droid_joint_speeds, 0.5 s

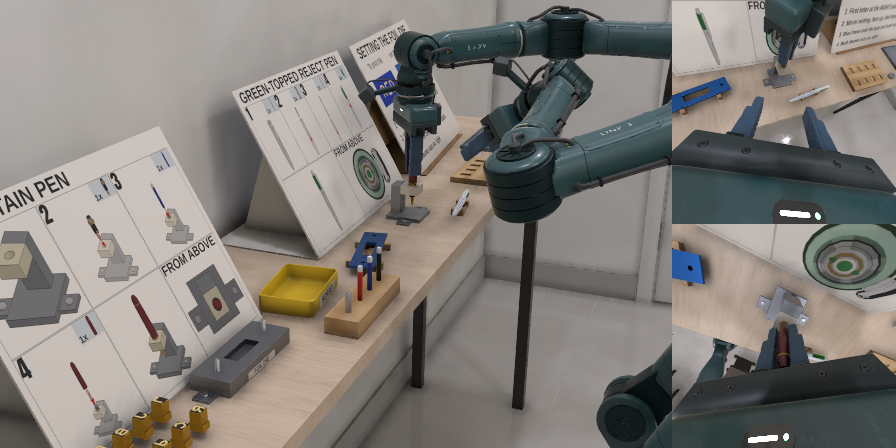R joints 88 15 -90 61 -91 89 -168, 578 -89 95, 0 0 -100, 55 -84 0, 14. L joints 70 30 -76 129 34 -80 -117, 439 -11 161, 65 -41 -64, -52 -85 0, 56. Torso joints 345. Camera 145 1498 579, 32 -88 -34, -94 -34 0

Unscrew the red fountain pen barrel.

[0.00, 0.00, 0.00, 0.00, 0.00, 0.00, -0.01, 0.74, 0.00, 0.00, 0.00, 0.00, 0.00, 0.00, 0.00, 0.49, 0.000]
